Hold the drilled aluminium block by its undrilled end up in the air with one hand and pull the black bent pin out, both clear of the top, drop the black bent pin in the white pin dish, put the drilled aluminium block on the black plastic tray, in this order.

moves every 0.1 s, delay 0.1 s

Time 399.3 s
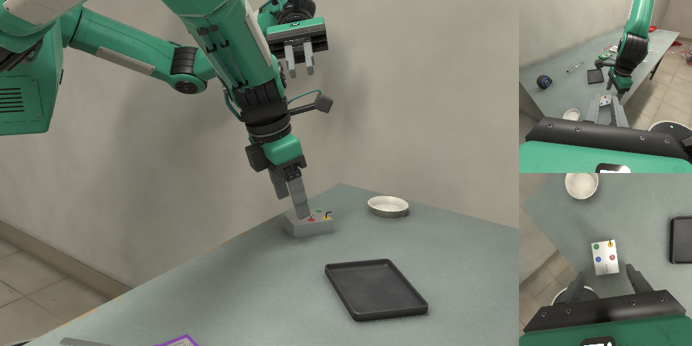C520 R515597464527596511533501406076e472491385 L520546500502545411402519507020e456562606

R501518501498501501500e515501516
R502514501e513497517
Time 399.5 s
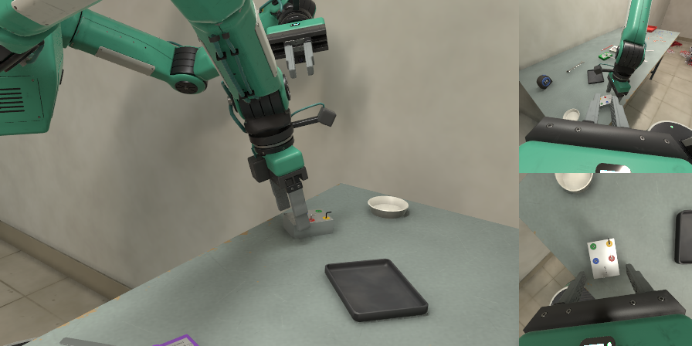C520 R515603464525597508531500405076e478491391 L520547500502545411402519507020e457563606

R502510502e511496515
R501505501e507498510
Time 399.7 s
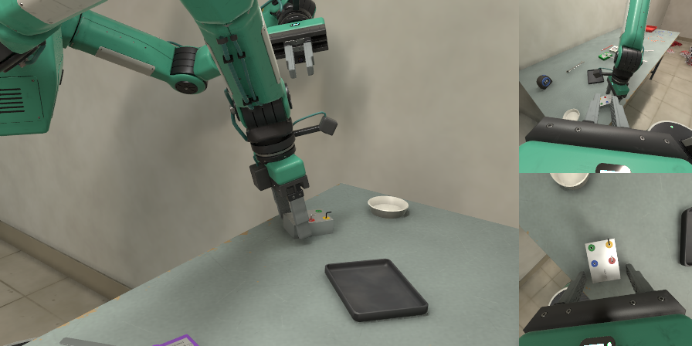C520 R516605464525597508531500405076e479491392 L520546500502545411402519507020e457563606

R499501500
hold
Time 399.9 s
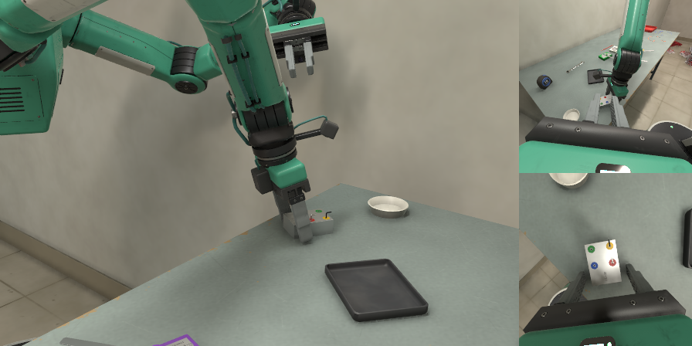C520 R516606464525597508531500405076e480490394 L520546500502545411402519507020e456562606

hold
R499499501500500500460
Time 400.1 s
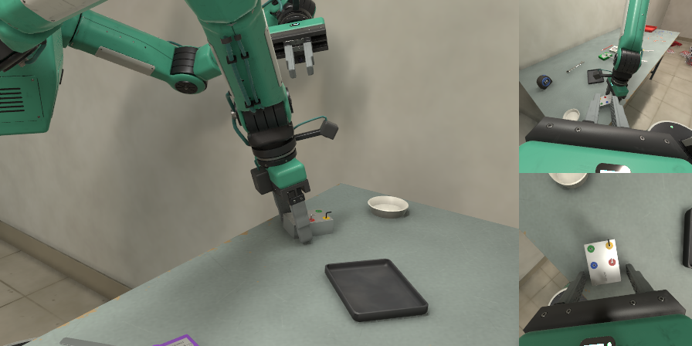C520 R516606464525597508531500405076e480490394 L520546500502545411402519507020e456562606

R499499501500500500460
R499499501500500500460
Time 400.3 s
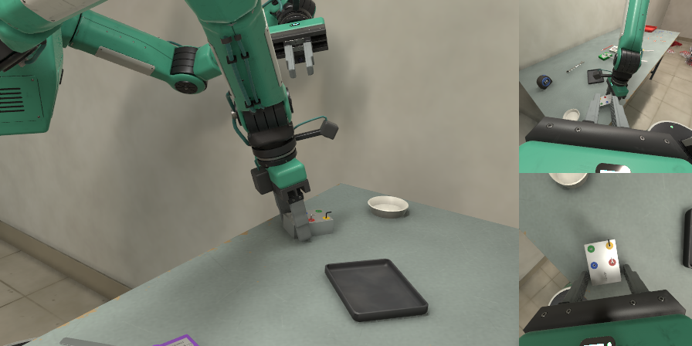C520 R516606464525597508531500405055e480490394 L520546500502545411402519507020e456562606

R499499501500500500490
R499499501500500500490
R499499500500500500490
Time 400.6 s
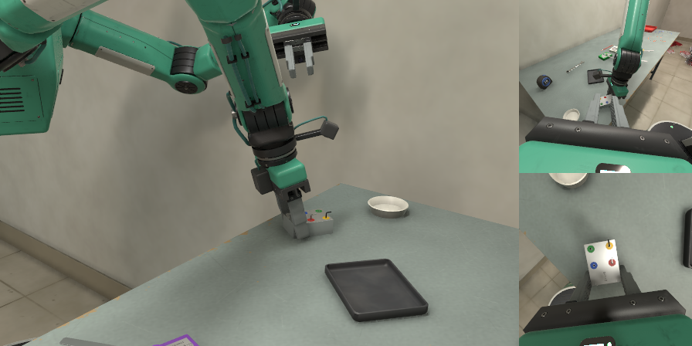C520 R516606464524597508531500405050e480490395 L520546500502545411402519507020e456562606

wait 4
R498493501 L499499500500501500500
R498485501500499499500 L499500499500501499500
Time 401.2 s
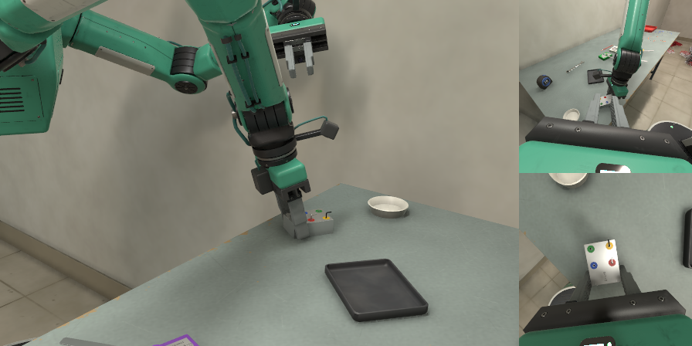C520 R516606464524597508531500405050e480490394 L520546500502545411402519507020e457562606

R499474501500497498500 L499500498501502499500
R500466501501495498500 L499501497501502499500
